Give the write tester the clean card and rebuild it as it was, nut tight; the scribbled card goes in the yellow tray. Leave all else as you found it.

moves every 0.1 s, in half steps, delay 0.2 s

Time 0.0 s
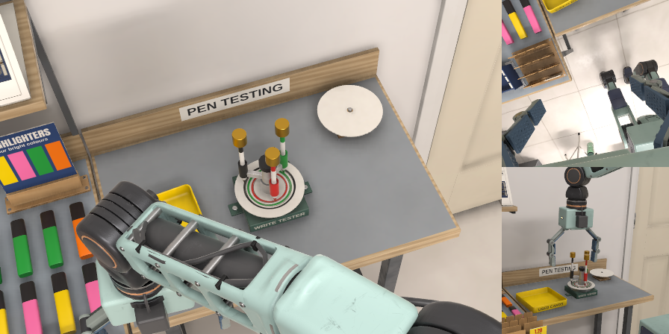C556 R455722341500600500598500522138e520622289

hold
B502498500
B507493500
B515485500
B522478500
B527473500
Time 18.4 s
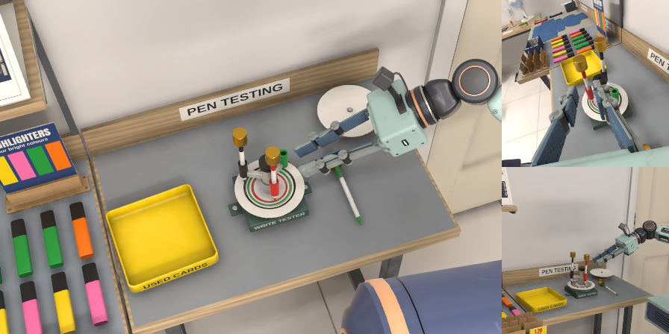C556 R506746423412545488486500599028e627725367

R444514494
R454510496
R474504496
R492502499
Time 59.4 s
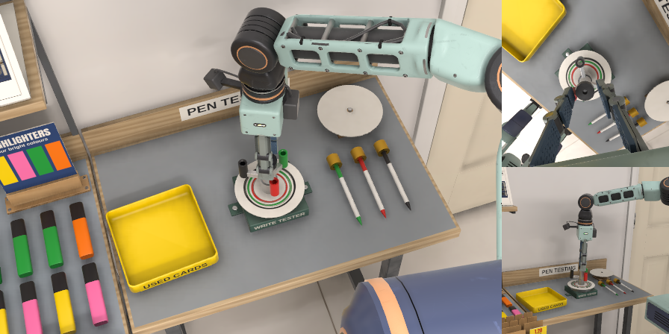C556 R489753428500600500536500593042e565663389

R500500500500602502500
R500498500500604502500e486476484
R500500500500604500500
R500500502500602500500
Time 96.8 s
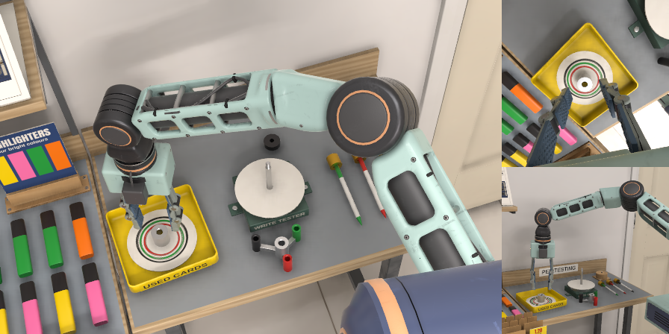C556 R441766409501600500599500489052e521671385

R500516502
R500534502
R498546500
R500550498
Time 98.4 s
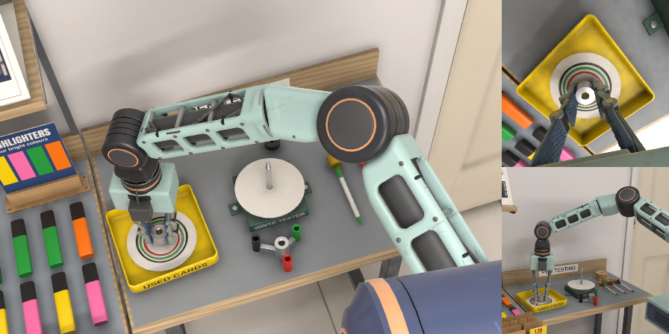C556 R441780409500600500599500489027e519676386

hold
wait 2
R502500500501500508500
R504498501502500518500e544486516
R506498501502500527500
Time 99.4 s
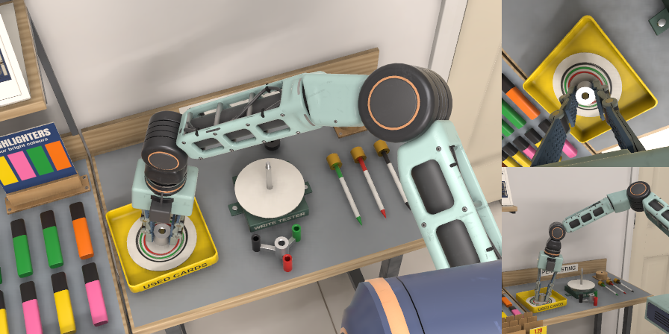C556 R442779409479598503597521489027e531672389

R500480500500500502500
R496472501500500486500
R494466501497500475500
R494468499497500475500
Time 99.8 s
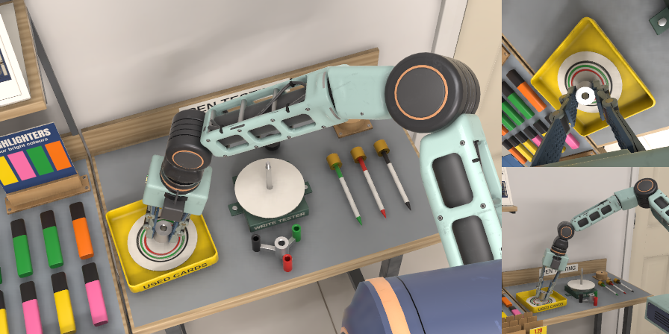C556 R443775409474597503596526489027e537668389

R496478499498500482500
R498488500
hold
R500498500
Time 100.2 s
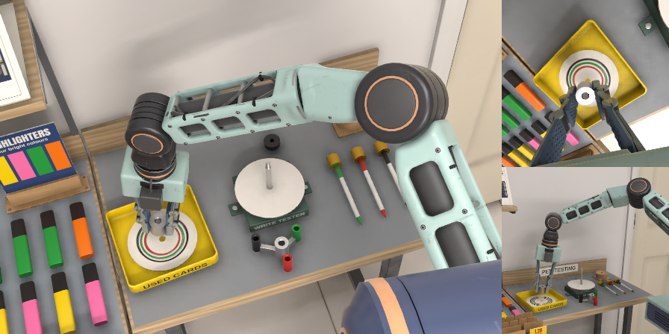C556 R441770409488599501599512489027e529668387

hold
R502498500
R519490509500500498500e518498504
R542478516499500496500
R563466525499500496500
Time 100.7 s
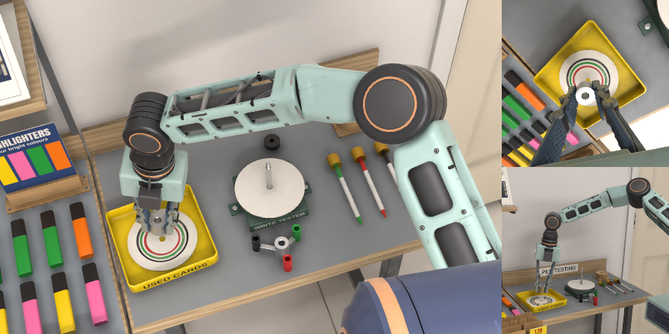C556 R442769409488599502599512489027e531668387

R577460531499500494500
R582458534499500494500
R582458534499500494500e557476496
R582458534499500492500e555478495
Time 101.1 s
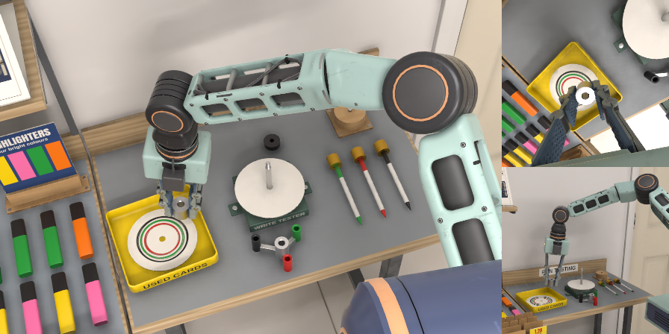C556 R457762415492600501599509489027e542661386

R584460534499500492500e550478491
R582462534499500494500e548478488
R582468532499500494500e546482488
R571480528499500494500e538488491
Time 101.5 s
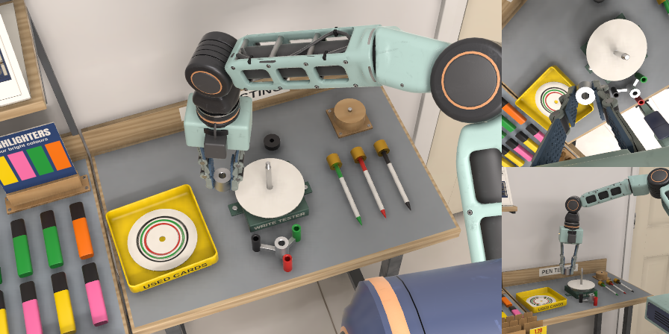C556 R472754422496600501599505489027e551657385

R556494522499500494500e527496496
R530500514
hold
hold
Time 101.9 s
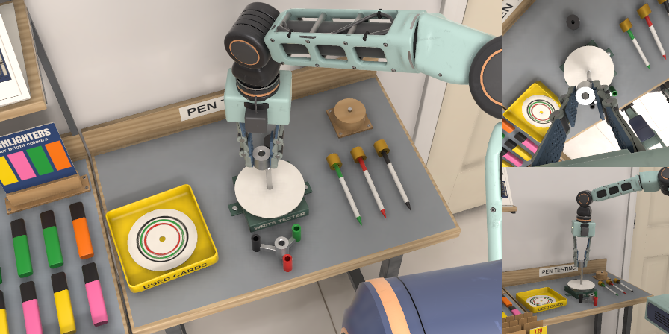C556 R489749428500600500599500489027e561655383

hold
R500510500
R500522500
R500528500
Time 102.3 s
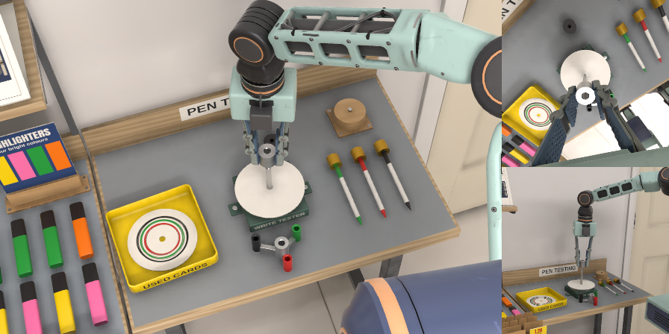C556 R489750428500600500599500489027e560655383

R500528500
R500534500
R500542500
R500552500
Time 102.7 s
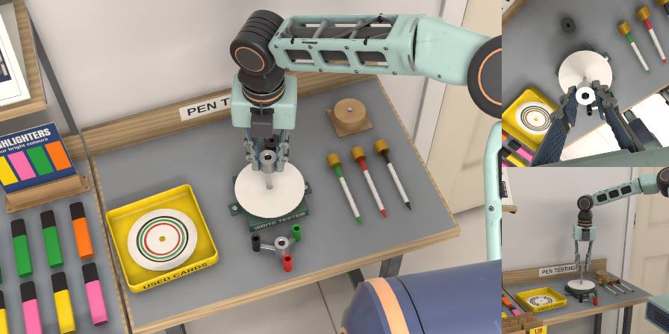C556 R489756428500600500599500489027e560657385

R502556500e500526518
R500546500
R500534500
R500518500
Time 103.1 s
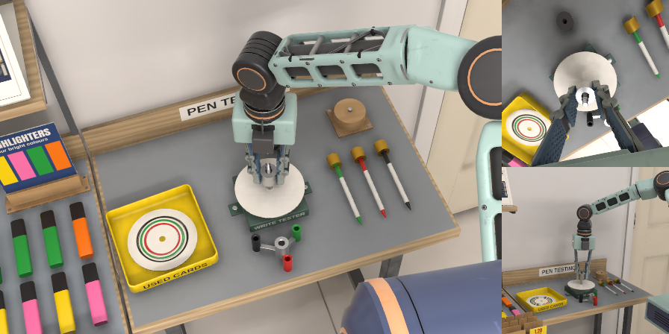C556 R489767428500600500599500489027e559662388

hold
hold
R500502500500500500515
hold
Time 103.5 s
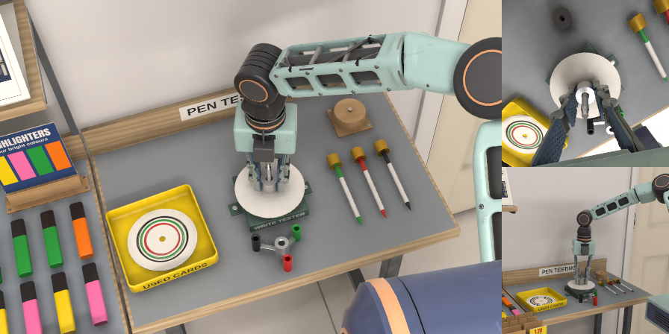C556 R489771428500600500599500489027e558663389

hold
hold
R500488500
R500466500
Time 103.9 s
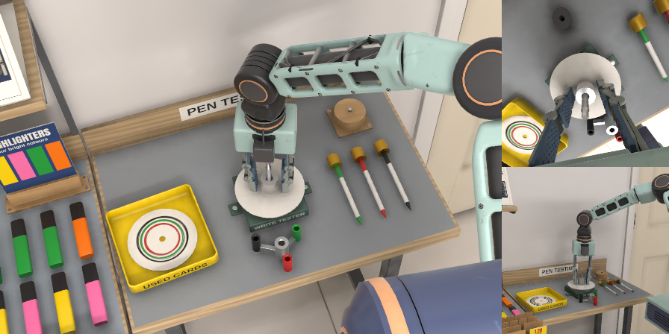C556 R489771428500600500599500489042e558663389

R501440496
R501422490e513464476
R505424478500500500496e518462470
R507444463e517460468
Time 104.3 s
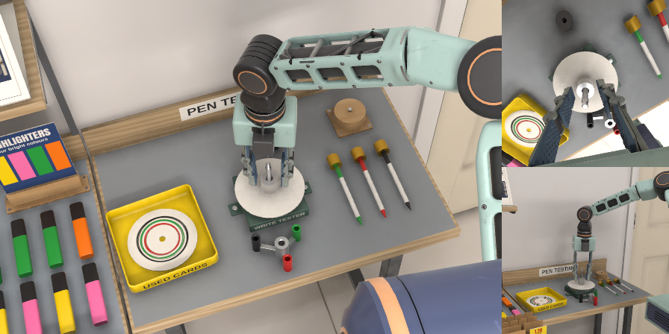C556 R489761428500600500599500489042e560657385

R508480445500500500495e514466472
R509522433e511478479
R512552431e506488487
R510560429e501490492
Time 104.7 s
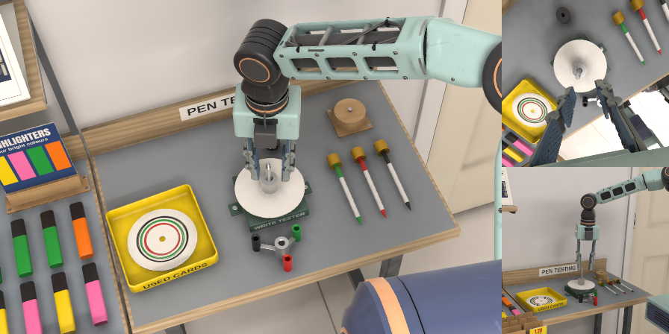C556 R490752420500600500599500489037e563651380

R509550437498500500497e499492496
R509540449e496496497
R506524469e498500498
R502510486
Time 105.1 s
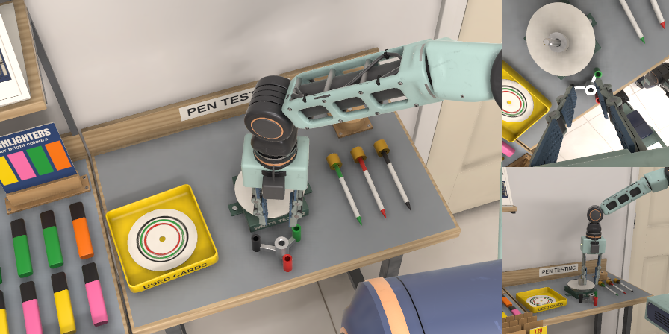C556 R493764404500600500599500489034e563648377

hold
hold
R500522502500498500500
R500542502
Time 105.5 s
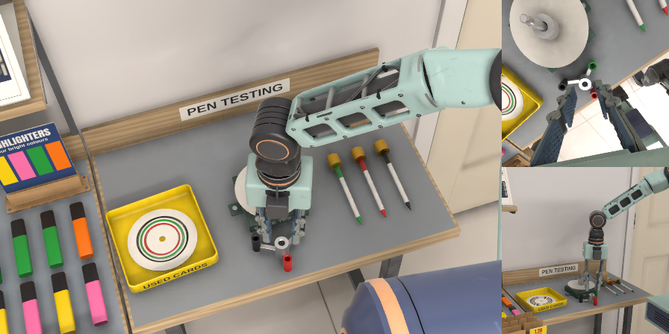C556 R493767401500600500599500489034e563648377

R500546502
R500536502
R500520500
R500506500
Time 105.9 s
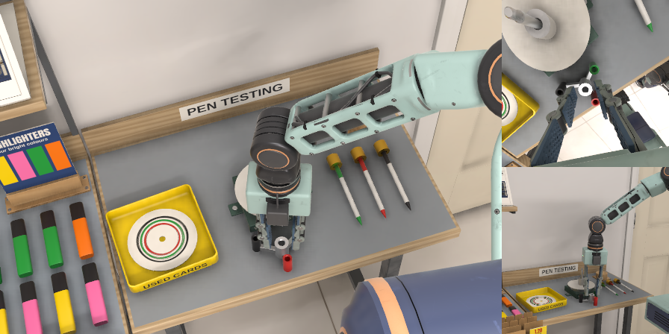C556 R493775401500600500600500490034e560652381

hold
R500500500500500500480
hold
hold
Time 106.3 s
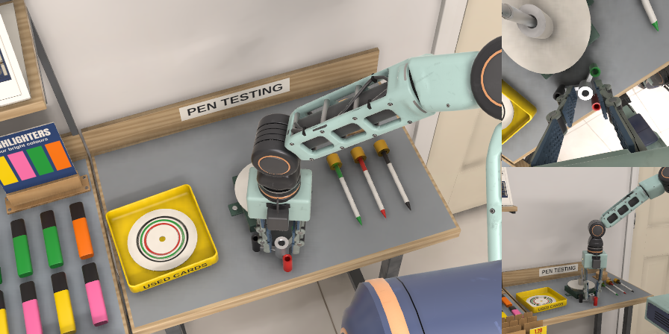C556 R493776401500600500600500490034e560652381

hold
hold
R500500500500500500492
hold
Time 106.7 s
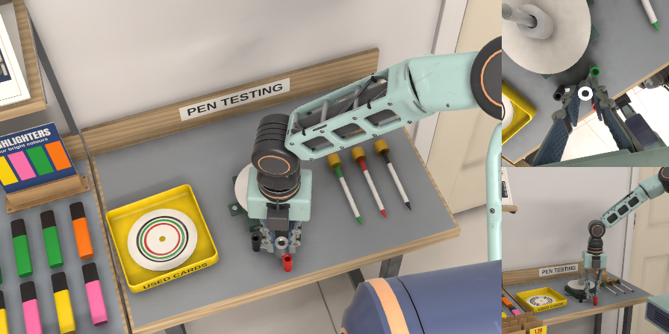C556 R493776401500600500600500490022e560652381

hold
R500476500e511492493
R500452500e516480484
R499428504e520472472
R497416510e520470469
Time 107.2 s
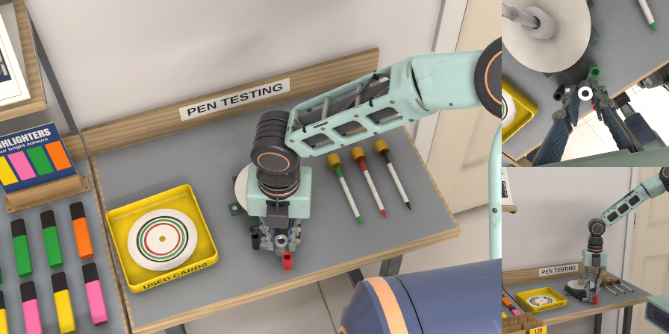C556 R493771401500600500600500490022e562650379

R497412524e516476474
R495416536e510484483
R494420546e505492493
R492428555e498500502
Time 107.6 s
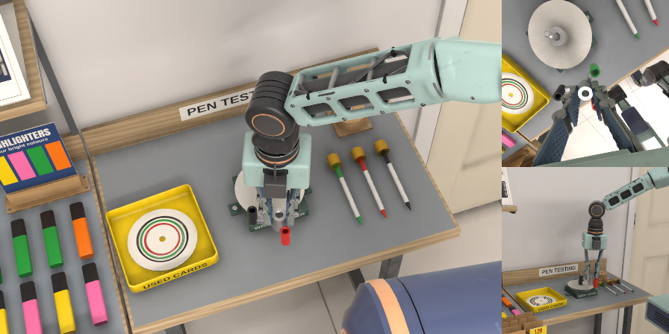C556 R493753406500600500600500490022e565645374

R488460569e487520522
R487492581e479536537
R488510575e479538537
R492512557502502500500e482530528
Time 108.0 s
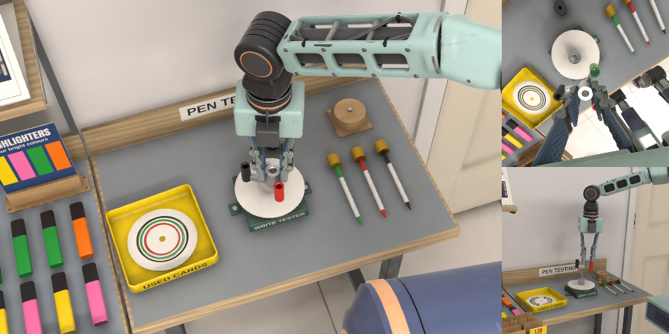C556 R490743420500600499600500490022e563649378

R496508530e490516513
hold
hold
hold
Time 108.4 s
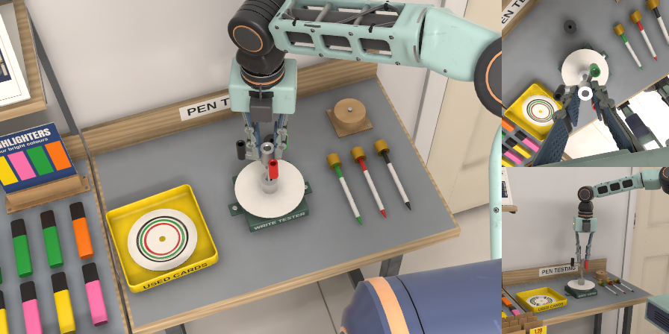C556 R489745428500600499599500489022e561653382

R500510502
R500522502500498500500
R500528500
R500528500
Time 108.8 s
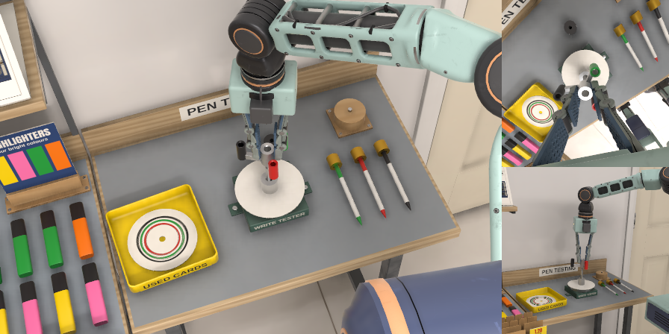C556 R489747428500600500599500490022e560654382

R500534500
R500540500
R500540500e500518514
R500532500
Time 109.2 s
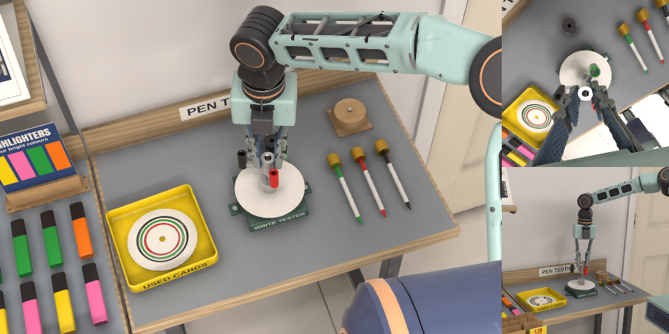C556 R489755428500600500600500490022e560656384

R500518500
hold
hold
R500500500500500500512
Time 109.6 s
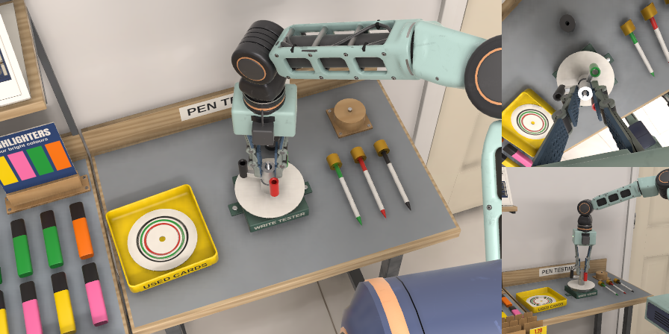C556 R489759428500600500600500490022e560658386

hold
hold
hold
hold
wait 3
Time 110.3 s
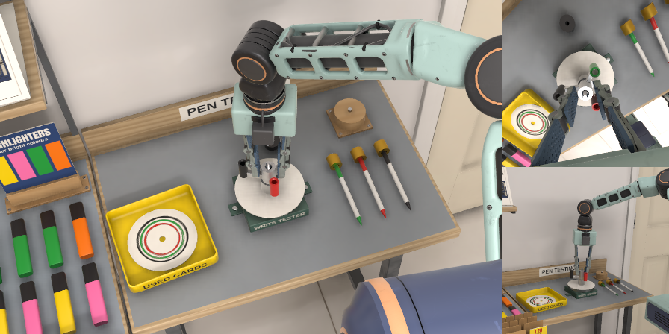C556 R489759428500600500600500490034e560658386

R500486502
R500460502
R502450514500494500503
R502466541500482500500
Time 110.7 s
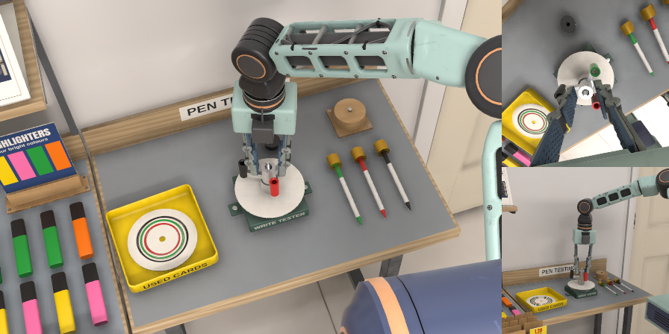C556 R489755429500600500600500490034e560656384

R503492563500472500506e494538527
R504520571500466500500
R505542569500464500504
R504556561500462500500
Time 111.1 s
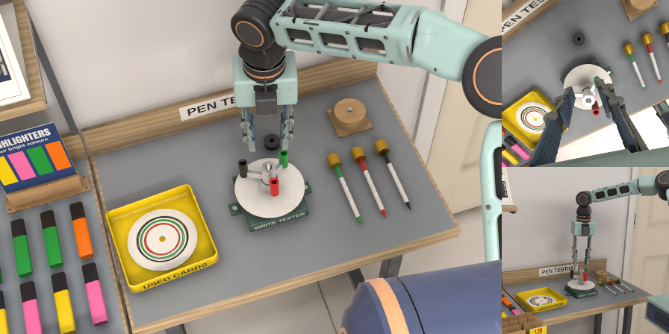C556 R490752440500600500600500509041e559663389

R503562555502464500503
R503562553504466501500
R500554544502470500500
R501540535502478500500
